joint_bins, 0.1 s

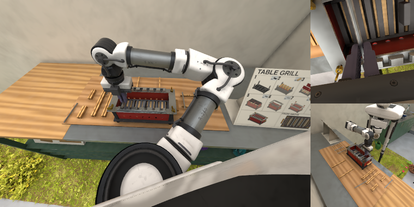R joints 61 104 -71 129 -67 96 -91, 584 37 153, 0 0 -100, -32 -95 0, 7. Torso joints 611. Base. Head -16 53. Camera 242 -21 535, 58 -17 -80, -28 -96 0

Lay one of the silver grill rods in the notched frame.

128 127 127 129 127 127 128 0 128 128 128 128 128 128
